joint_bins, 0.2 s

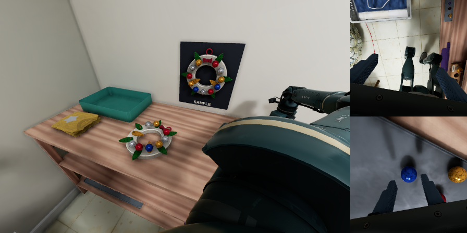R joints 81 120 -105 57 -73 73 -37, 14 -780 64, 1 0 -100, -49 -87 0, 46. L joints 140 49 -109 110 -53 98 -121, 362 206 346, 0 0 -100, 0 -100 0, 110. Torso joints 339. Base. Head -50 35. Camera 86 -68 504, 53 -63 -57, -77 -64 0

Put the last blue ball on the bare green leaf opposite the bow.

128 128 127 128 128 128 128 106 128 128 128 128 128 128 128 255 128 128 128 128 128 128
